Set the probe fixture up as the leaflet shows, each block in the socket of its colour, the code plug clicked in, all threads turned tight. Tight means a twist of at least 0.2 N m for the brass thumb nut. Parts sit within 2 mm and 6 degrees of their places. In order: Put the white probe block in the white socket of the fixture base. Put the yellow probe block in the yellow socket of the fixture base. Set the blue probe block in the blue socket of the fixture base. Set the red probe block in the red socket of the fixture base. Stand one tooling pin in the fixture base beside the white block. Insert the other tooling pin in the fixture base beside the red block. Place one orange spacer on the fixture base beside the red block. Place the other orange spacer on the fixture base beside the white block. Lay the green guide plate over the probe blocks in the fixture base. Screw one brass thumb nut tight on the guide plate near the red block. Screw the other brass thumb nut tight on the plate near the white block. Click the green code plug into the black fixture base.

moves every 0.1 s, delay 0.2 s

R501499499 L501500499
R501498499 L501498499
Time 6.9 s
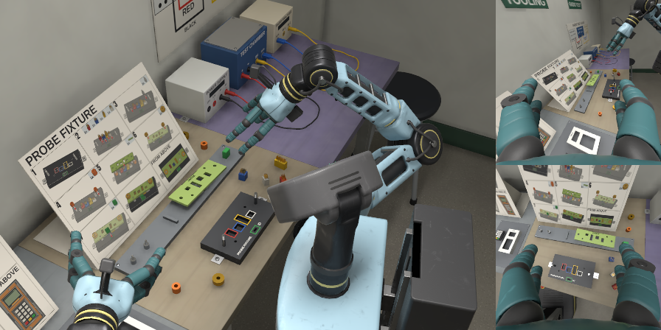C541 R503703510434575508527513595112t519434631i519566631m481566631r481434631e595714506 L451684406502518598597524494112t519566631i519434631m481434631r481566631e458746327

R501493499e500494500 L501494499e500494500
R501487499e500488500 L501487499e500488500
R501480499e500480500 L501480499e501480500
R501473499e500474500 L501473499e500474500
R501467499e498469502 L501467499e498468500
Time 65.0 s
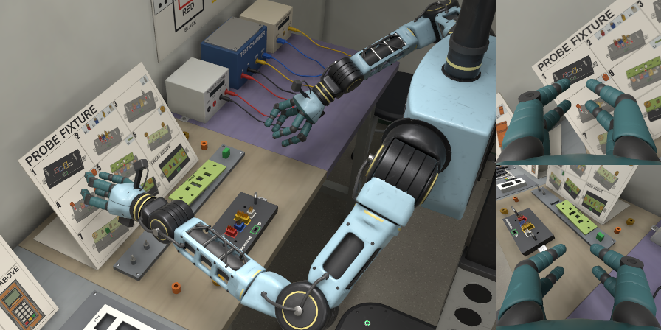C541 R523740552423557472466500594033t519475631i519524631m481529629r481470629e632691601 L425728480423524560564539566022t519519631i519481631m481481631r481519631e530717402

L512532488508493477500
L507516494504496488500
hold
hold
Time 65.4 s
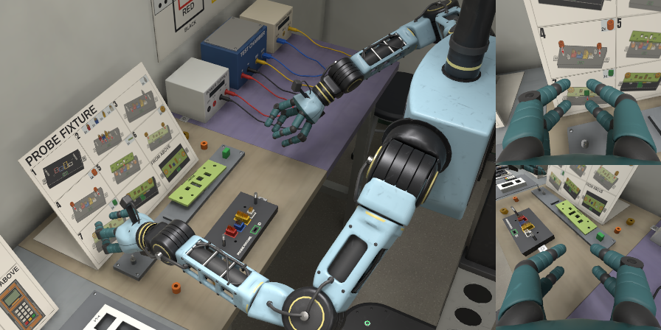C541 R523741552423557472466500594033t519475631i519524631m481529629r481470629e631691601 L429745474431544557565504576022t519519631i519481631m481481631r481519631e531717400

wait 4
L501498500
hold
hold
hold
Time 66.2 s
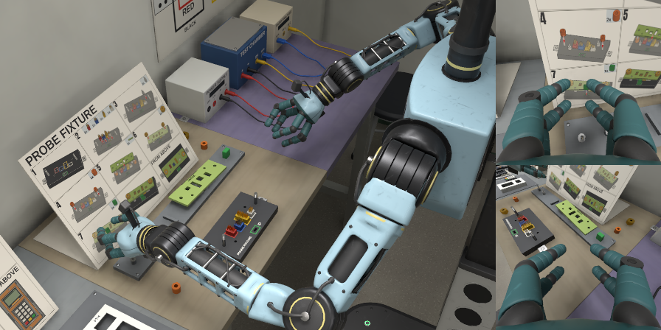C541 R523741552423557472466500594033t519475631i519524631m481529629r481470629e631691601 L430747474432547556564500577022t519519631i519481631m481481631r481519631e531717400

L509499496
L517500491
L524503487
L525506487
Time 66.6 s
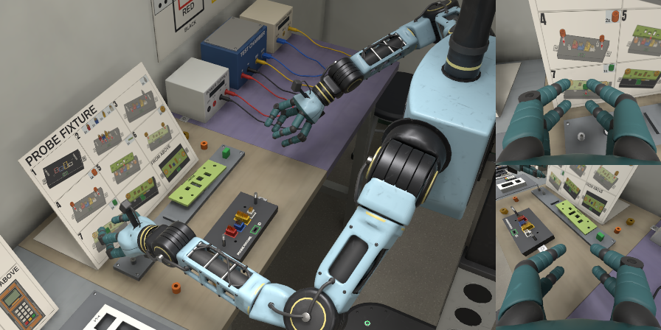C541 R523741552423557472466500594033t519475631i519524631m481529629r481470629e631691601 L431746473432547556563500577022t519519631i519481631m481481631r481519631e532717400

L519511490
L511514494
L505512497
hold
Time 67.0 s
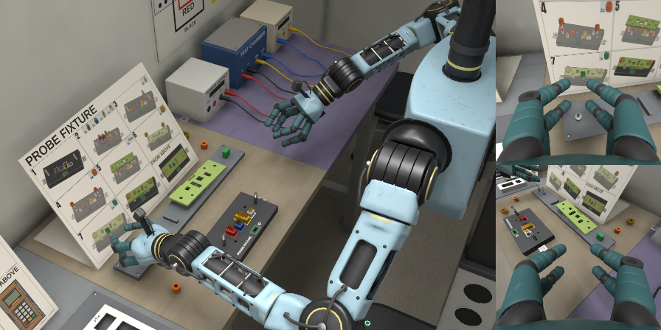C541 R523740552423557472466500594033t519475631i519524631m481529629r481470629e631691601 L438749469432547556564500577022t519519631i519481631m481481631r481519631e538717394

L502503500
hold
hold
hold
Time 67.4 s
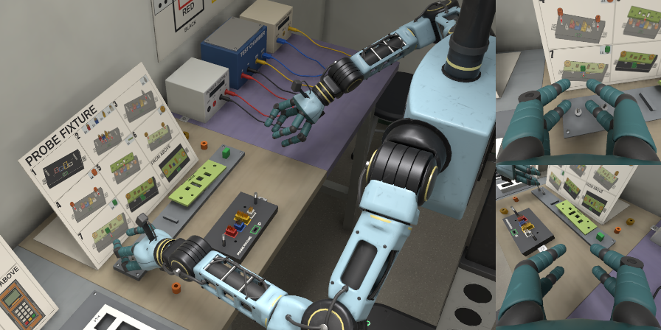C541 R523740552423557472466500594033t519475631i519524631m481529629r481470629e631691601 L439751469432547556564500577022t519519631i519481631m481481631r481519631e539718394

L501503499
L501506499
L501512499
L501516499
L501516500
